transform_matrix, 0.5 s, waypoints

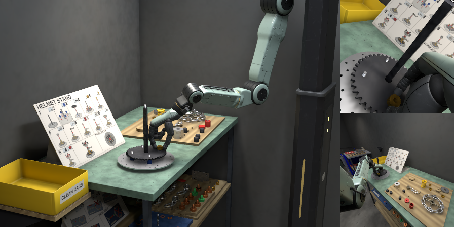R 402 475 67, 1 10 -100, 95 31 4, 10, tips 20 36 148, 21 77 150, 8 53 89, -13 48 79. Camera -607 2163 763, 48 -84 -27, -87 -49 0
matrix: -0.316 0.949 0.008 0.402 0.944 0.314 0.096 0.475 0.089 0.038 -0.995 0.067; gripper: 0.010; thumb: 0.020 0.036 0.148; index: 0.021 0.077 0.150; middle: 0.008 0.053 0.089; ring: -0.013 0.048 0.079

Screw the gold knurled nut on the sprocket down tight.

matrix: 0.378 0.923 0.066 0.402 0.922 -0.382 0.061 0.475 0.082 0.038 -0.996 0.067; gripper: 0.000; thumb: 0.023 0.059 0.141; index: 0.025 0.052 0.142; middle: 0.008 0.052 0.081; ring: -0.013 0.048 0.073
